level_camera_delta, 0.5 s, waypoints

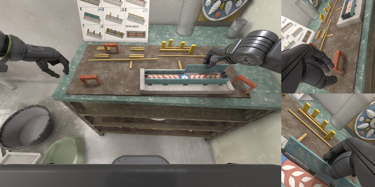R 290 358 385, -1 100 9, 3 -9 100, 0, tips 13 33 104, 21 44 105, 5 45 105, -9 35 47, -18 35 43. L -280 301 289, 0 100 0, -71 0 -70, 15, tips 12 -25 105, 20 -53 106, 5 -53 105, -9 -34 55, -18 -33 50. Base. Head 0 56. Camera 1183, 0 83 56, 100 0 0

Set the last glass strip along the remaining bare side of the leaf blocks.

R500502495501500501500t502515493i498492497m499493496r500499501l500500500 Lt500500500i500500500m500499500r500500500l500500500
